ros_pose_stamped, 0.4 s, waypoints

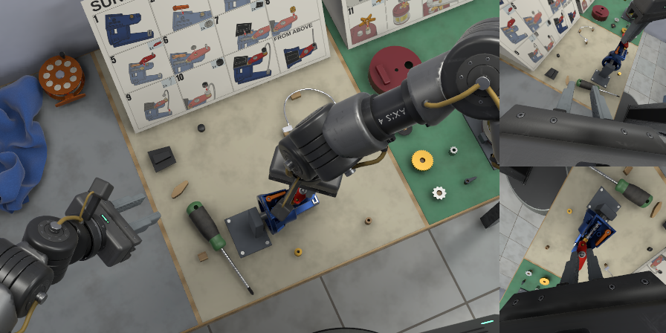R 460 -12 155, 0 0 -100, 61 80 0, 16. L 504 248 213, 24 -66 -71, -94 -34 0, 30. Base. Camera 152 192 1372, 29 -10 -95, -36 -93 -1
right_pose: {position: {x: 0.4600, y: -0.0117, z: 0.1546}, orientation: {x: 0.319, y: 0.948, z: 0.002, w: 0.001}}
right_gripper: {position: 0.0157}
left_pose: {position: {x: 0.5039, y: 0.2477, z: 0.2127}, orientation: {x: 0.757, y: -0.531, z: 0.314, w: 0.217}}
left_gripper: {position: 0.0299}
base: {forward: 0.0000, left: 0.0000, turn_left: 0.000}

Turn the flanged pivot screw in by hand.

right_pose: {position: {x: 0.4595, y: -0.0131, z: 0.1544}, orientation: {x: 0.319, y: 0.948, z: 0.002, w: 0.001}}
right_gripper: {position: 0.0000}
left_pose: {position: {x: 0.5037, y: 0.2476, z: 0.2130}, orientation: {x: 0.757, y: -0.531, z: 0.314, w: 0.217}}
